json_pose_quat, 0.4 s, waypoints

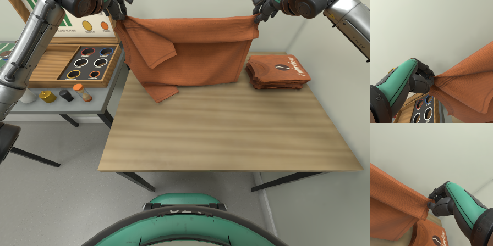R 648 -230 269, 50 -1 -87, 87 1 50, 0, tips 17 47 121, 22 60 126, 3 54 125, -12 50 122, -27 52 109. L 645 197 272, 50 1 -87, -87 0 -50, 0, tips 16 -53 118, 21 -63 126, 3 -53 123, -12 -53 122, -27 -55 109. Base. Head 0 50. Camera 134 0 470, 53 0 -85, 0 -100 0
{"right": {"position": [0.648, -0.230, 0.269], "rotation": [0.186, 0.682, 0.685, 0.178], "gripper": 0.000, "thumb": [0.017, 0.047, 0.121], "index": [0.022, 0.060, 0.126], "middle": [0.003, 0.054, 0.125], "ring": [-0.012, 0.050, 0.122], "little": [-0.027, 0.052, 0.109]}, "left": {"position": [0.645, 0.197, 0.272], "rotation": [0.184, -0.684, 0.682, -0.181], "gripper": 0.000, "thumb": [0.016, -0.053, 0.118], "index": [0.021, -0.063, 0.126], "middle": [0.003, -0.053, 0.123], "ring": [-0.012, -0.053, 0.122], "little": [-0.027, -0.055, 0.109]}, "base": [0.000, 0.000, 0.000], "head": [0.001, 0.874]}

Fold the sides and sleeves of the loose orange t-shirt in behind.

{"right": {"position": [0.679, -0.231, 0.237], "rotation": [0.187, 0.681, 0.685, 0.179], "thumb": [0.022, 0.081, 0.099], "index": [0.019, 0.031, 0.113], "middle": [0.004, 0.044, 0.119]}, "left": {"position": [0.676, 0.197, 0.241], "rotation": [0.185, -0.684, 0.682, -0.182], "thumb": [0.020, -0.077, 0.101], "index": [0.020, -0.035, 0.114], "middle": [0.004, -0.045, 0.119]}}
